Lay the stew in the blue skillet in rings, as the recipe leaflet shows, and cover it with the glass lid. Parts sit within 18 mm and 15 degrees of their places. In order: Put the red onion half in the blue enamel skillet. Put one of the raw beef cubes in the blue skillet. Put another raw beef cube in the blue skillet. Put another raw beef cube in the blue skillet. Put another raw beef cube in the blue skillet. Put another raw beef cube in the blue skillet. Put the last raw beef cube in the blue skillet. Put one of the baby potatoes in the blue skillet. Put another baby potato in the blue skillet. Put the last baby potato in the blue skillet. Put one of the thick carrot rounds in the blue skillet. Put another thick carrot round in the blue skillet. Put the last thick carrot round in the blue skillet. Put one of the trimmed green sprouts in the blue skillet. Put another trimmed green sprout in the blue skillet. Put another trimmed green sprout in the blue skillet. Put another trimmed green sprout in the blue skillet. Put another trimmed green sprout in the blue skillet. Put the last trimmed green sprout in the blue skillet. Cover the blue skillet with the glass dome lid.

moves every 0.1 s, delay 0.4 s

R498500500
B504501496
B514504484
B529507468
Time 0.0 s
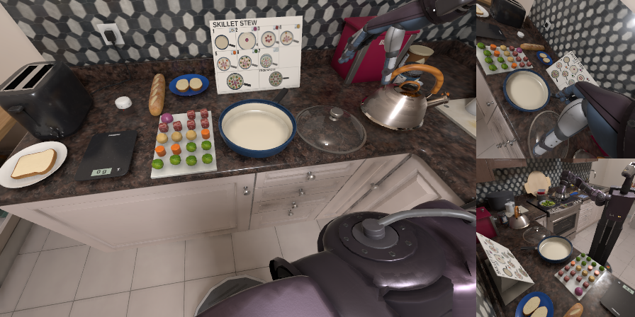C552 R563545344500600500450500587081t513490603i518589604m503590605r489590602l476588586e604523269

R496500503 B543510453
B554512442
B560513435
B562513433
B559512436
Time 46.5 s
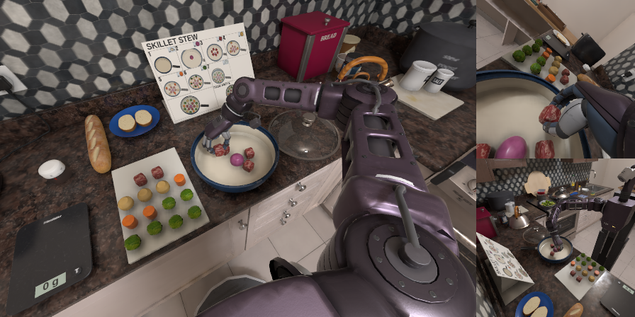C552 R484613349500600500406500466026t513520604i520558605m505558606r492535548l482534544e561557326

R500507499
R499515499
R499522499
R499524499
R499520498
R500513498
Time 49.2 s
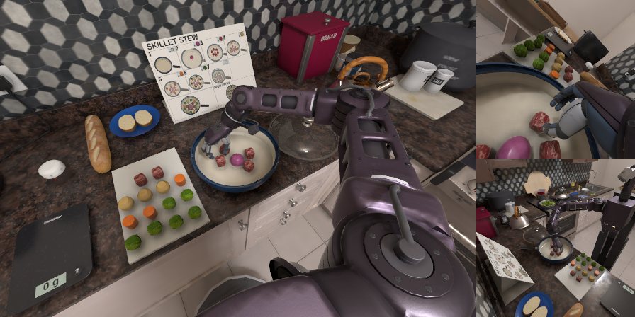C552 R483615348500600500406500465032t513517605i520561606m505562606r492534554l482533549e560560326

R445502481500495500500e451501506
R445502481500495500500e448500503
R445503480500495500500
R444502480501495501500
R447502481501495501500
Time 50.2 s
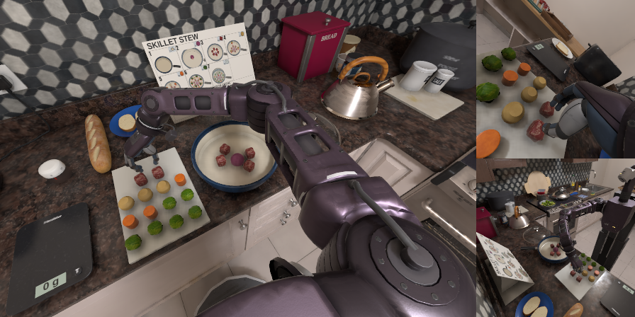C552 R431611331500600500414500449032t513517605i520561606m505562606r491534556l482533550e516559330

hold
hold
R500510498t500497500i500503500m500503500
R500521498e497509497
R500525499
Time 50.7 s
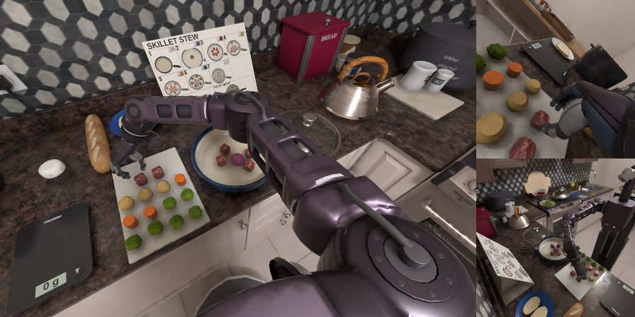C552 R424614329500600500415500447032t513517605i520561606m505562606r491534556l482533550e505562326

R500520499
R500512499
Rm500500499
hold
hold
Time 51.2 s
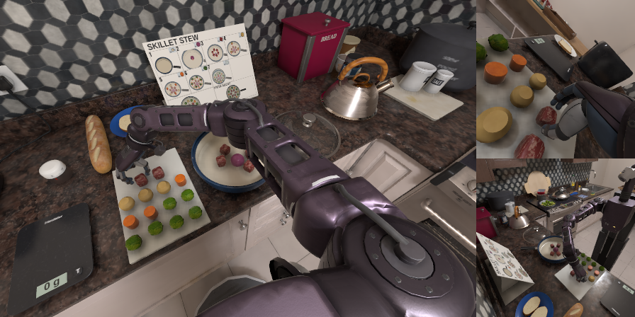C552 R424623329500600500415500447037t513515605i520564606m506565606r491534556l482533550e504566325

hold
Rt500505500i500494500m500495500
hold
Rt500505500i500493500m500495500
Rt500505500i500493500m500495500
Rt499500500i500498499m500495500
Rt500504499i499497499m500499500
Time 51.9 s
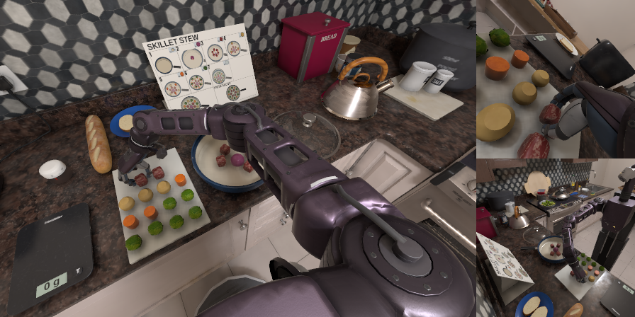C552 R424625329500600500415500447032t513517605i520561606m506562605r491534556l482533550e504568324

Rt501510498i499496499m500499499r500500498l500500498
Rt501512498i499495499m500498499l501500498
R500494498t501511498i499494499m500496499r500500497l501500498
R500483498i499493499l501500498
R503469499500502500500i499493498m499495498r500500498
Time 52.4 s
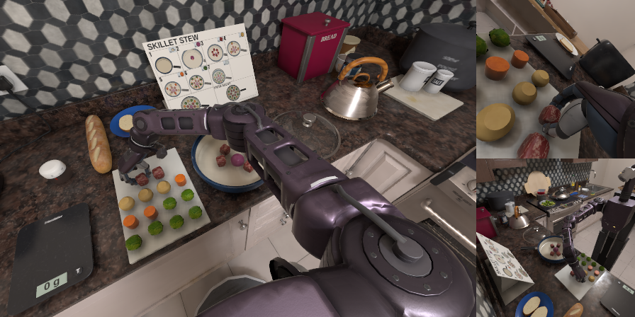C552 R424625329500600500415500447027t513518605i520557606m506559606r491534556l482533550e504568325

R510458500500506499500r500500498l500500498e519473511
R523460503500510500500e532469515
R540476505500513500500m500497499r500500498l500500498e548477515
R552490507499514500500
R556497507499514500500r500500498l500501498
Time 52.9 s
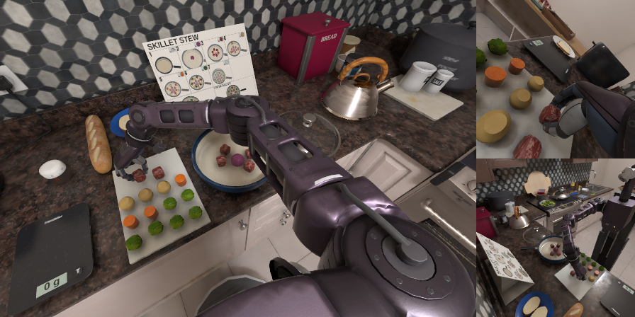C552 R425616329500600500414500449025t513519605i520557606m505558605r492534552l483533547e506564326

R557499507500515500500
R556499507500515499500
R555499507500514499500r500501499l500501499e556491492
R555500507500514499500
R556500507500514500500
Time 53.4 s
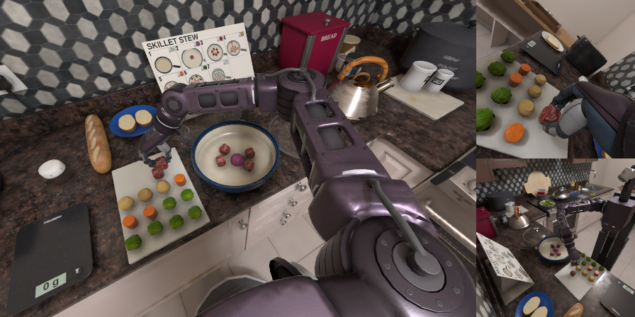C552 R447607332499600500404499471025t513519605i520557605m505558605r492534549l482533544e530554332

R556500507499514500500
R554503507499514499500r500501499l500501500
R551508507500514499500
R540514505500512499500
R521518502500509500500
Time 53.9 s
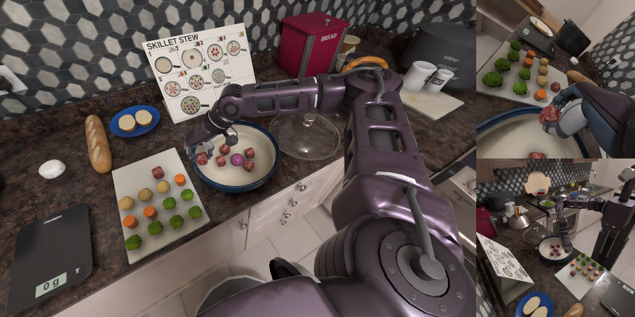C552 R476607337499600500400499496025t513519605i520557605m505558605r492535548l482535543e560551327

R506516501500505500500
R499509500500502499500
hold
hold
hold
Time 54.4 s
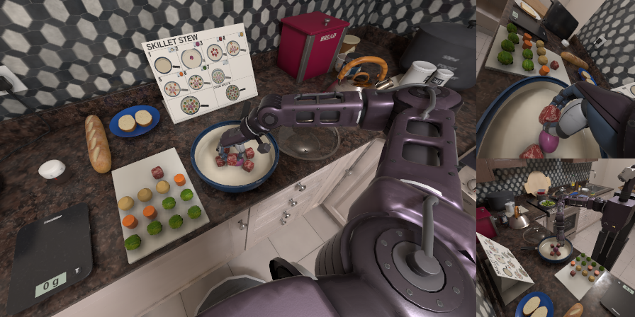C552 R495613340499600500401499517025t513519605i520557605m505558605r492535547l481535543e579553317

R499507499
R499515499
R499522499e496503503
R499524500
R498520500
R498513499
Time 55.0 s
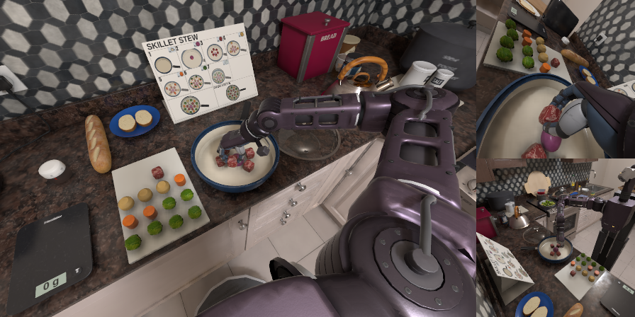C552 R495615340500600500402500518025t513519605i520557605m505558605r492535547l481535543e578554317

R499506499
hold
hold
hold
Rt500505499i500497500m500498500
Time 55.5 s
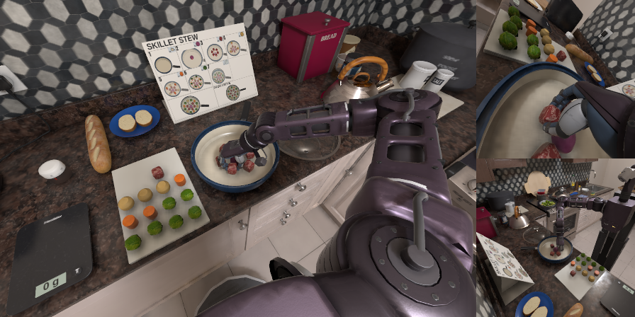C552 R495625340500600500402500518025t513519605i520557605m505558605r492535547l481535543e576556318

Rt500499500i500499500m500499500
Rt500498500i500502500m500502500
Rt500497500i500503500m500503500
hold
Rt500499500i500503500m500501500
Rr500498502l500500502
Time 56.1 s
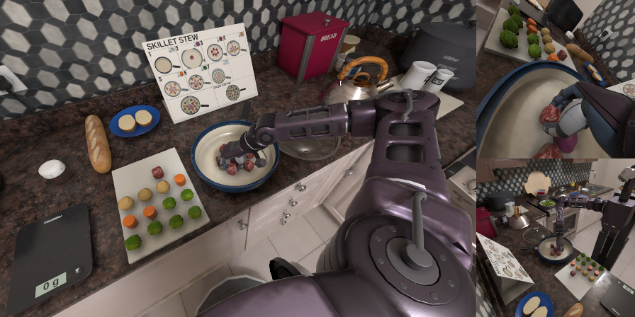C552 R495626340500600500402500518028t513518605i520557606m505559605r492535547l481535543e576556319

Rt500501500r500499505l501498504
R499494499r500499504l501498505
R499484499r500500503l500499503
R497471499500499500500r500500502
R492458498500496500500l500500501
R479461497500492500500r500500502l500500501
R461477496500488500500
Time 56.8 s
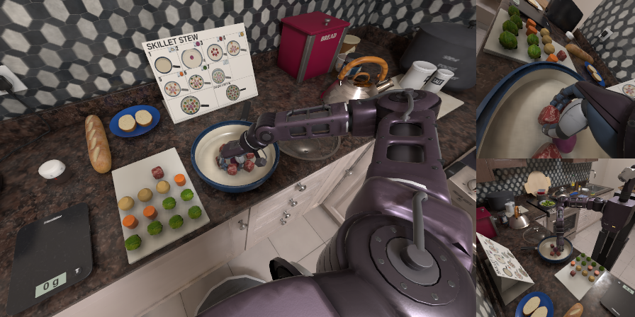C552 R495624340500600500402500518032t513516605i520562606m505561605r492534552l482534547e576556318

R448493496500486500500r500500502l500500501
R442500496500486500500l501499501e448499525
R442502495500486500500
R444502494500485500500
R445503494500485501500
